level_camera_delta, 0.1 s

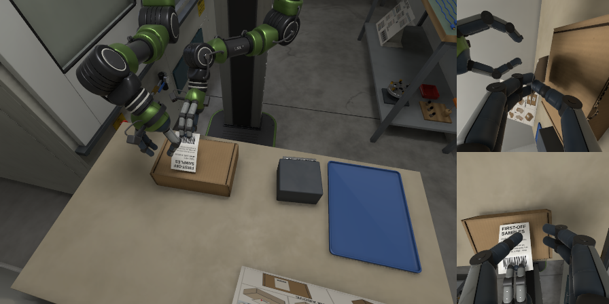R -203 496 361, -6 99 -9, -98 -4 20, 32, tips 0 -25 145, 12 24 147, -12 23 146. L -145 519 436, -20 26 -94, 5 97 26, 0, tips 0 6 143, 12 -5 146, -12 -5 146. Base. Camera 1472, -4 82 58, 100 4 0

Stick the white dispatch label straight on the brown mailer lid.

R540513491508500496499t500500501i500500500m500500500 L500513500500500500500t500478487i500523487m500520489 B500500500
